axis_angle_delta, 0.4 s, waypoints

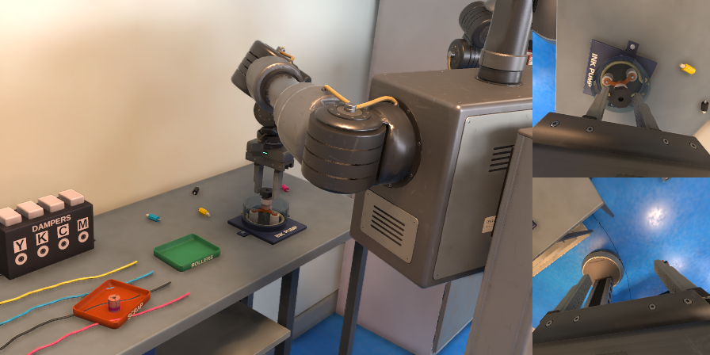R 426 -352 249, 0 0 -100, 0 -100 0, 110. L 627 30 93, 0 0 -100, 91 41 0, 42. Base. Camera -562 768 700, 79 -49 -38, -50 -86 8

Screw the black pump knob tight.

right position: 0.0 0.0 0.0
left position: -0.1 0.0 -0.1; rotation: 0.00 0.00 1.00 54.1
